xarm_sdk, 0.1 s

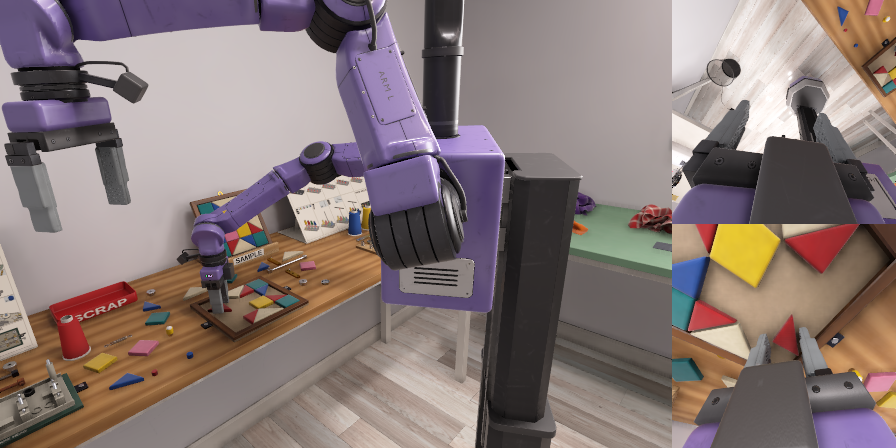R 614 -119 23, 0 0 -100, -24 97 0, 43. L 450 363 450, 0 0 -100, 0 -100 0, 94. Base. Camera 35 736 577, 26 -91 -33, -97 -26 -5
right.set_servo_cartesian([613.6, -119.3, 23.1, 180.0, -0.1, -166.0])
right.set_gripper_position(388)
left.set_servo_cartesian([449.7, 363.0, 450.3, -180.0, 0.0, 0.0])
left.set_gripper_position(850)
base.move(0.0, 0.0, 0.0)

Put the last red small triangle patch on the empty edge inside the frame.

right.set_servo_cartesian([613.5, -119.4, 23.2, 180.0, -0.2, -166.1])
right.set_gripper_position(433)
left.set_servo_cartesian([449.8, 362.9, 450.2, -180.0, 0.0, -0.1])
